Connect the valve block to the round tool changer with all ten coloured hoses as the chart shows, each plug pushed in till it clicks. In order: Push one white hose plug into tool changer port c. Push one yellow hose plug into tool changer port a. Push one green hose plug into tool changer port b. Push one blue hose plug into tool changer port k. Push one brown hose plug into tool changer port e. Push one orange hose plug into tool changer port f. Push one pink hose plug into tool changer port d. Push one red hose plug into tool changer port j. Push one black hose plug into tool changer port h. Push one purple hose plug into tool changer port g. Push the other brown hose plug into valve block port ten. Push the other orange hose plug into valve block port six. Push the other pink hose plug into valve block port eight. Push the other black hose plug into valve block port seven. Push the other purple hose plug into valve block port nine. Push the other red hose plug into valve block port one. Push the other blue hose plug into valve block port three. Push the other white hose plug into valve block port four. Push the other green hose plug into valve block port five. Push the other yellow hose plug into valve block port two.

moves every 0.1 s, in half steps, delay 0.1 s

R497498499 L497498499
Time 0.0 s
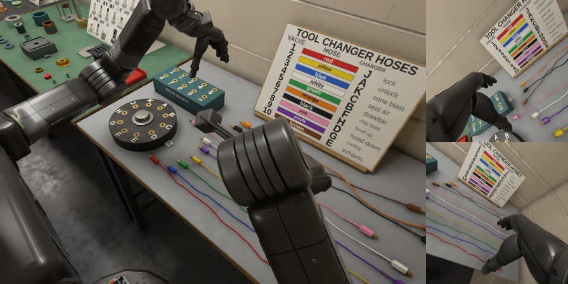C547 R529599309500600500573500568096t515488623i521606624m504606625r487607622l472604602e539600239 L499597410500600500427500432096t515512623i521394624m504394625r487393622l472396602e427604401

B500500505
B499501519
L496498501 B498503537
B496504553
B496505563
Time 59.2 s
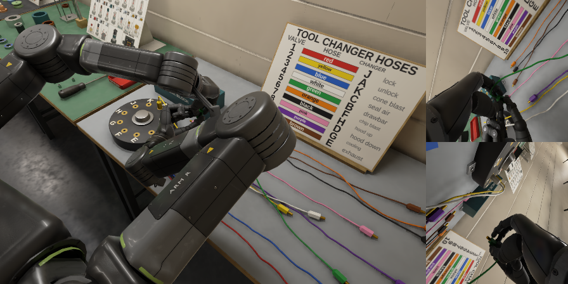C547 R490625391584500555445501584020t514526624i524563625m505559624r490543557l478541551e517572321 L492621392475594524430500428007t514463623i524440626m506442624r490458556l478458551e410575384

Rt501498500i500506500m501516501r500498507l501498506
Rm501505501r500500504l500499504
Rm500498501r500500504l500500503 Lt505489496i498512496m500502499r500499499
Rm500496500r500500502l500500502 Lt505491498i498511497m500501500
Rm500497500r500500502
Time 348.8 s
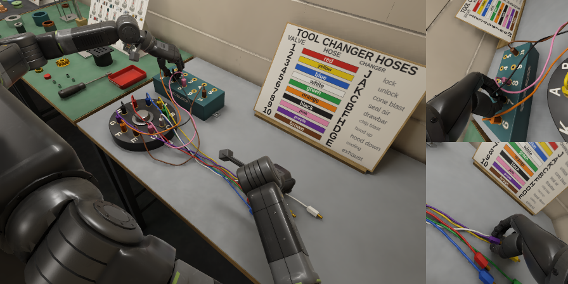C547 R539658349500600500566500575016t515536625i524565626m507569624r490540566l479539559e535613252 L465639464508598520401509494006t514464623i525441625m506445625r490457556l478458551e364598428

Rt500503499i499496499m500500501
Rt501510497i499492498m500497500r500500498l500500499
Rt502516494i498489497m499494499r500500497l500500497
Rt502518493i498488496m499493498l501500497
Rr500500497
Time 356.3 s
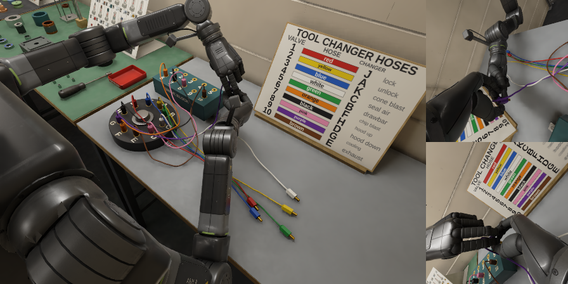C547 R513621411465503594591525533012t514538624i524562626m506566624r490543556l478542551e497654291 L513617413532594512465500594026t515473624i523433626m507432626r490460566l478461559e419589421

Li501500500
hold
Lt500497501i500505500m500506500
hold
Lt500496501i500506500m500506500
Lt500495500i500507500m500507500
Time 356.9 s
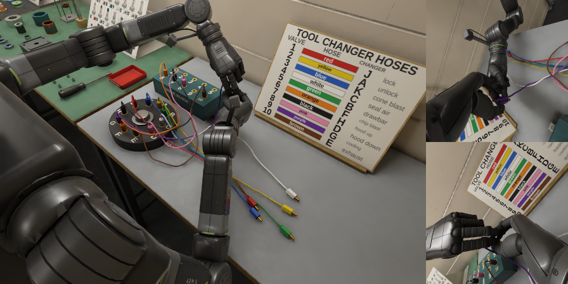C547 R513621411465503594591525533012t514538624i524562626m506566624r490543556l478542551e497654291 L513617412532594512465500594019t515470625i524436626m507436626r490460566l478461559e419589421

Lt500494499i500507499m500507499
Lt500498499i500508499m499507499
Li500509499m499502499
hold
Li499510499
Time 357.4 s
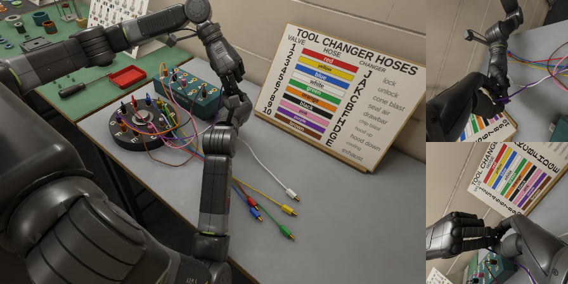C547 R513621411465503594591525533012t513538624i524563626m506566624r490543556l478542551e497654291 L513617412532594512465500594015t515470625i525441627m506440626r490460566l478461559e419589421

Lt501495499i499505498m500504498
Lt501490498i498507497m500507498r500500498l501500499
Lt501484495i498509495m499509496r500500497l501500497
Lt502481494i498511496m499510496
Lt502483494i498511496r500500497l501500497
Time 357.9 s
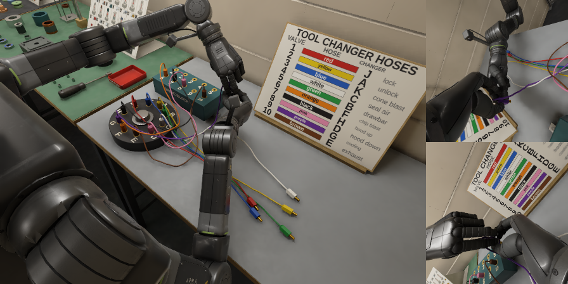C547 R513621411465503594591525533012t514538624i524563626m506566624r490543556l478542551e497654291 L513617412532594512465500594009t514466624i524442626m506442625r490460564l479461557e419589421

Rt505518494 Lt504486495i497512496r500500497
Rm500495499 Lm499509496l500500498
Lr500500497l500500498
Ll500500498
Lt505486496r500499497l500499498
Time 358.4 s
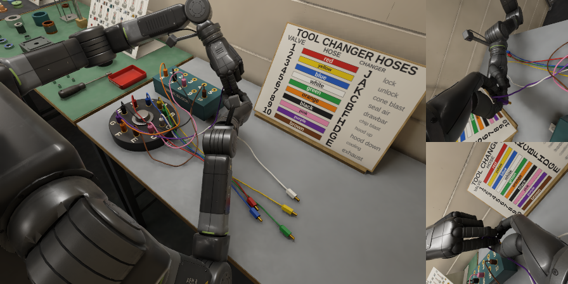C547 R513621411465503594591525533012t514538624i524563626m506566624r490543556l478542551e497654291 L513617412533594512466500594007t513465623i523442626m506443625r491460559l479461553e419590421

Rt503513496i499492498m500496499
Rt501504499i500497500m500499500
Rt500499500i500501500m500501500 Lr499499498l500499499
Rt500499500m500501500
Rt501499500i499501499m500502500
Rt501499500i500501500m500503500 Lt505486495i498513495m500506497r500498499l500499499
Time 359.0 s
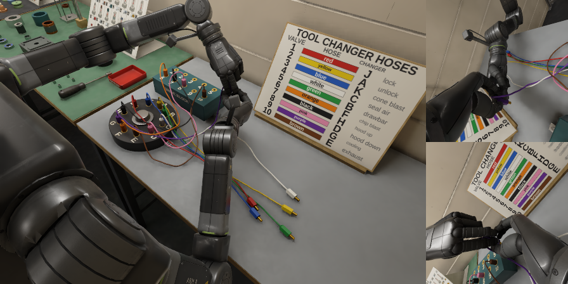C547 R513621411465503594591525533016t513535625i524565626m506567624r490543556l478542551e497654291 L513617412532594512465500594007t513465624i523442626m506444625r490459556l478459552e419589421

R499498496t501493499i500504499m500506500r500499501l500499501
Rt502488499i500506499m500506500r500500503l500499504
Rt502487499m500504501r500499504l500499503
Rt501493500m500500501r500498507l501499506
Rt500499500i500498500m500498500
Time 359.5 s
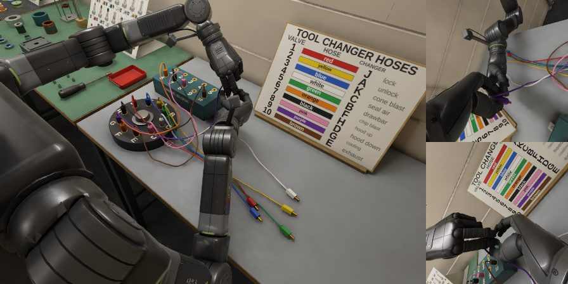C547 R513620411465503594591525533035t515523624i524572625m506574625r490542559l478540554e497654291 L513617413532594512465500594006t514465624i524443626m506445624r490457556l478458551e419590421

Rm500496500r500500503l501499504 Lm500504499
Rm500496500r500500502
hold
Rl500500501
Rr500499501
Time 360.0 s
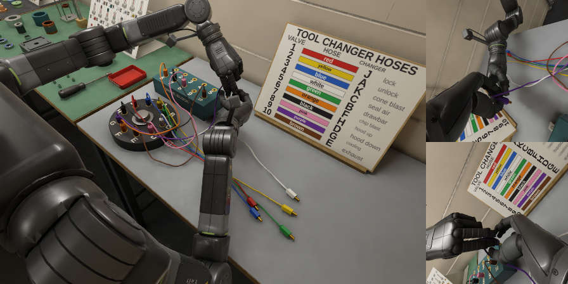C547 R513621411465503594591525533030t515524624i524570625m506569625r490541565l479539559e497654291 L513617413532594512465500594006t514465624i524443626m506446625r490457556l478458551e419590421

R499498496
R502498488 L499488498
R507500475 L497476499
R513500458 L497464499
R519502445499500498500e526492442 L496460501500496500500e497474503
R519504439493496492500e541484434 L490468508500488500500
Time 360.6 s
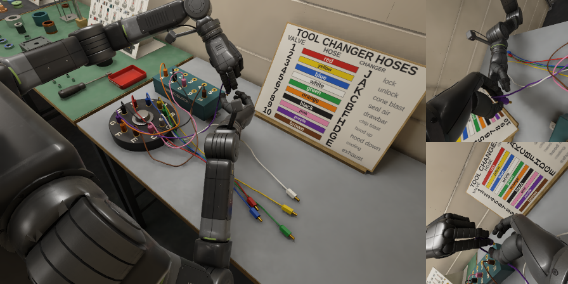C547 R515621405465503594591525533030t515524624i524569625m506569625r490540566l479539560e499653283 L513613413532594512465500594006t514465624i524443626m506446625r490457556l478458551e419586422

R517506441484494487500e552474436 L483480516500480500500
R513508445475492482500 L475498525500472500500
R510508451470490480500t500501500i500498500m500497500 L470502532499464498500
R509510451467488477500t500504500i500496500m500495500 L468506534499460498500
R509510451467488477500m500495500 L467504535500460500500
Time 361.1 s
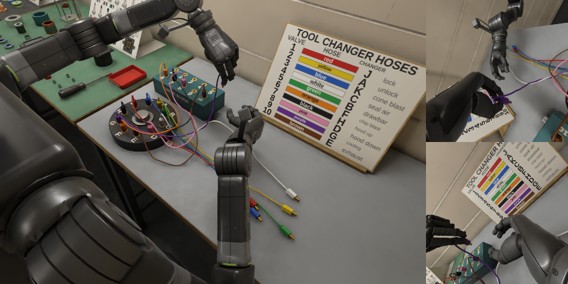C547 R519624392462524589592519534029t515525624i524568625m506568625r490540566l479539560e513645270 L508610419529594519445500584006t514465624i524443626m506446625r490457556l478458551e409586426

R509510451467488477500i500496500m500495500 L468504534500460500500t505485495i497513495m499503499
R509510451467488477500t500503500i500496500 L468504534500460500500
R509510451466488475500 L468504534500460500500
R509510451466488475500t500503500i500498500 L467504537500460500500t504490497i498511496m501500500
R507510452467488477500t500501500m500499500e542444477 L469504536500460500500
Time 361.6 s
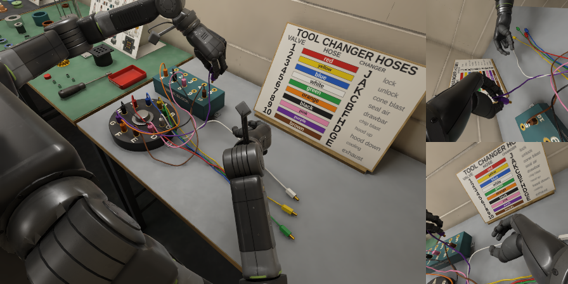C547 R521629379462555574592511539018t515530624i524562625m506562625r490540566l479539560e525632261 L501612428521594528420500560006t515466624i524443626m506446625r490457556l478458551e398587430

R505510453467488477500t500506498i499497499m500496498r500500499l500500498 L469504536499458498500e462492509
R507510454467488477500t500499500i499500500m500499500r500500501l501500500 L468504534500458500500e466488507
R507510454467488477500t500505499i500498499m500498499r500500499l500500499 L467504537500460500500
R507512452467490477500t501509498i500496499m500497499r500500497l500500498 L468504534500460500500t503489497
R507514452466490475500t501513496i499494498m499495497r500500497l500500497 L469504536500460500500t503490497m499501500
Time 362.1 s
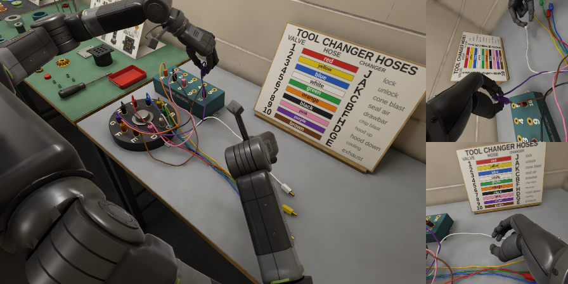C547 R524633365471582549589504546009t516536623i523559624m506559624r490540564l479539558e532621257 L492614438509594533403500526007t515466624i525443626m507445625r490457556l478458551e390585431

R505512453466488475500t499496501i500503501m500503501r500500502l500500501 L468504534500460500500
R505512453467488477500t499491503i501505502r500500502l500500502 L470508533502462499500
R505512453467488477500r500500502 L474526527500466500500
R506514455467488477500m500502501r500500501l500500501 L478546522500474500500
R506514455466488475500 L487562510500486500500
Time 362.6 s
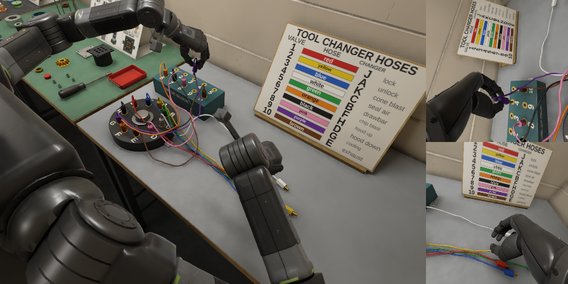C547 R526637354484596524585501553015t515532624i524562626m506561625r490540565l478539559e536614257 L486618445500594534400501498007t515466624i525443626m506445625r490457556l478458551e385587431

R506516455467490477500 L493566503
R504526462472492479500 L497554497
R503536469479492485500 L497536497
R499538481488494492500 L499516496
R499530492494498496500 L497504499
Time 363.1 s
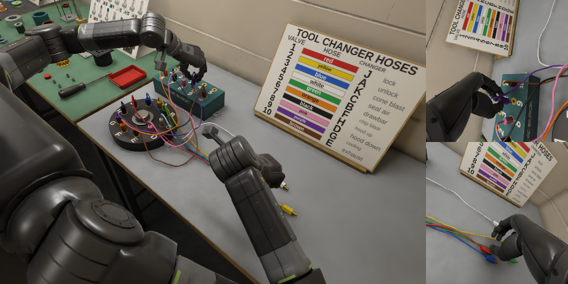C547 R528645343500600500580500560016t515531624i524562626m506562625r490540566l478539559e536613256 L485631446499594535400501494007t515466624i525443626m506445625r490457556l478458551e384593431

R499518498
hold
Li496512496m501500500
hold
hold
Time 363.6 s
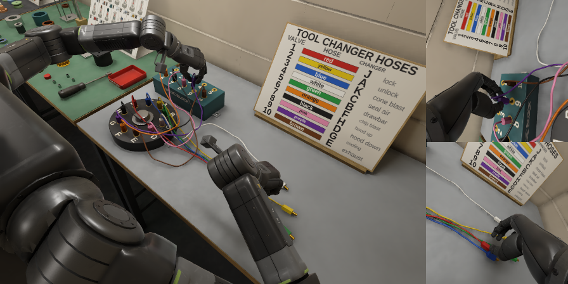C547 R529648343500600499580500560016t515531624i524562626m506562625r490540566l478539559e535614255 L485631446499594535400501494007t515466624i524443626m506445625r490457556l478458551e384593431

hold
hold
R496496501 L498498501
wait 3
L497500499501500497500
L496500500503500492500
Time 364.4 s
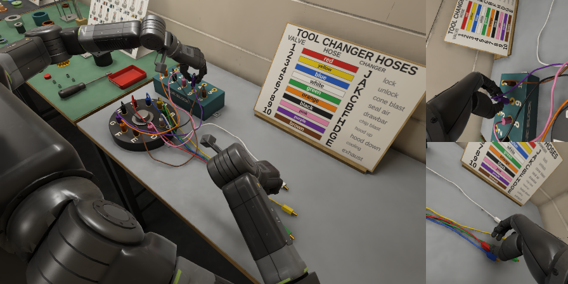C547 R528647344500600500580500560016t515531624i524562626m506562625r490540566l478539559e535615256 L485631446499594535400501494007t515466624i524443626m507445625r490457556l478458551e384593431

L493504499506498487500e474506500
R498498501 L493506499508498482500
L493506499507500480500
L493506499507502480500
L494506500506500487500
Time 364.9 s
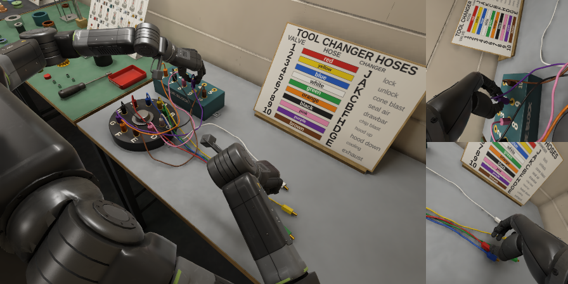C547 R528647344500600500580500560016t515531624i524562626m506562625r490540566l478539559e535615256 L484633446510591539401514494007t515466624i524443626m507445625r490457556l478458551e377596430

L498506501503500492500
L501506502
L501508502
L498510501
L497510499
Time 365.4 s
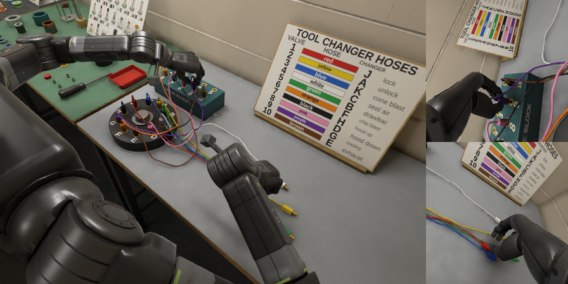C547 R528647344500600500580500560016t515531624i524562626m506562625r490540566l478539559e535615256 L485635447515590541402519494007t515466624i524443626m507445625r490457556l478458551e375598430

Lt504488497
Lt504487496i497513495
Lt505485495i497514494m499502499
hold
Lt505485495
R499502498500502500500 L497506499
R497510497501504502500 L497510499
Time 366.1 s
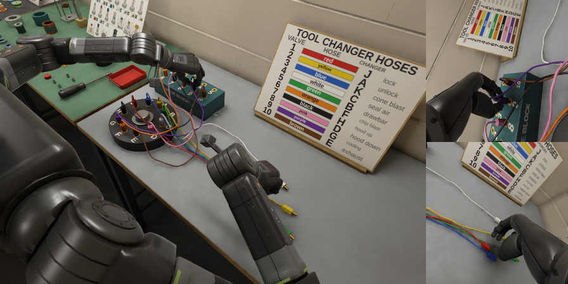C547 R528647344500600500580500559016t515531624i524562626m506562625r490540566l478539559e535615256 L484635447515590541402519494006t514465624i524443626m506445625r490457556l478458551e375599429

R497522497501508502500 L497514499
R496534495500512500500 L498516501
R496538495500514500500 L498522501
R496536495500510500500 L496526501
R497528499500506500500 L496530501
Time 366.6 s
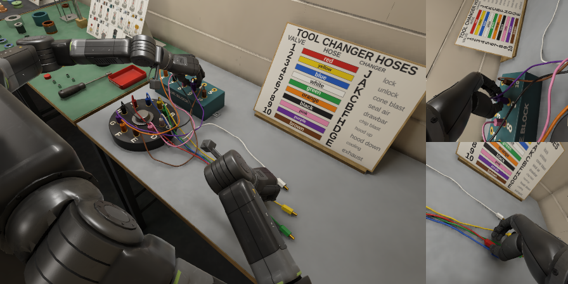C547 R528654342500600500585500553016t515531624i524562626m506562625r490540566l478539559e533618256 L485637447516589542402520495006t513465624i524443626m506445625r490457556l478458551e375600429

R499522503 L496532501
R500514504t500495500i500505500m500506500
R501508502t500491500i500509500m500510500 L496524501
Rt500490500i500509500m500511500 Lt504485495i498510496m500506496
R503502501500500500500t500491500i500505500m500510501
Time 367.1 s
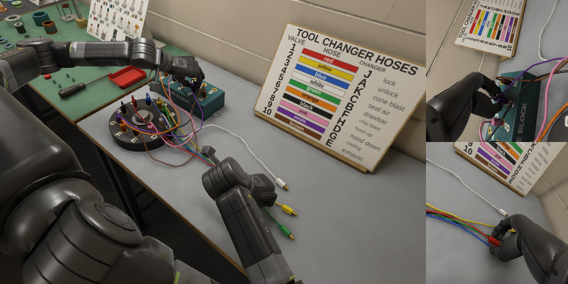C547 R527658342500600500586500551030t515525624i524570626m506568624r490540566l478539559e532620255 L484638446516589542402520495006t512465623i524443626m506445625r490457556l478458551e375601429

Ri500501500m500508501
Rt501500500
R501502504t500502500 L499520503
R501506504 L499516503
Rm500504502 L499512503
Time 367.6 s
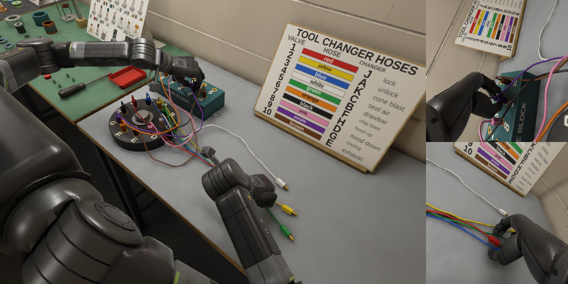C547 R527658342500600501586500551035t515522624i524571626m506572624r490540566l478539559e532620255 L484638447516589542402520494006t512465623i524443626m506444624r490457556l478458551e375601429

R501506502t500501500 L499506503
Rm501504503 L500504500
hold
L500506500
hold
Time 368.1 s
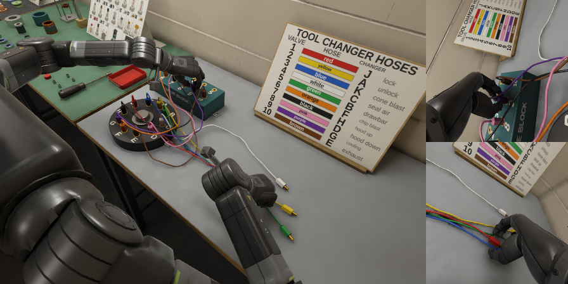C547 R527658342501600501586499551033t515523624i524571626m506571625r490540566l478539559e532620255 L484638447515590541402519494006t513465623i524443626m506445624r490457556l478458551e375600429

hold
Rm500505503
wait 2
Rt500504500i500494500m500497501 L500498500i497512496m500506498
Rm500496501 L500492500
Rt500504500i500494500m500496500 L500490500
Rt500504500i500493499m500496500
Rt500504500i500493499m500501500 L498492501
